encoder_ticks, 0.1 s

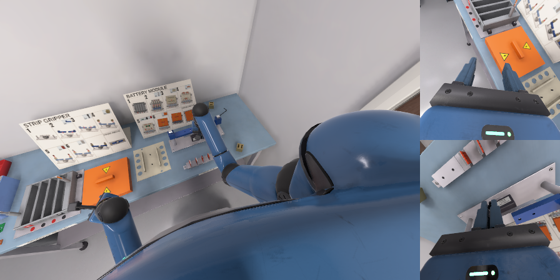R joints -5 21 97 -1 -113 25, 557 -179 124, 7 0 -100, 36 93 2, 9. L joints 0 -23 142 -37 -87 -134, 364 352 180, 43 61 -67, 82 -57 0, 59. Torso joints 745. Base. Camera 95 -29 809, 51 -22 -83, -41 -91 0
1996,2284,3147,2042,761,2337,9,2051,1786,3658,1624,1061,525,59,745,0,0,2048

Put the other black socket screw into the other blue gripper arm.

1959,2353,3080,2038,771,2096,0,2052,1787,3658,1624,1062,525,59,745,0,0,2048
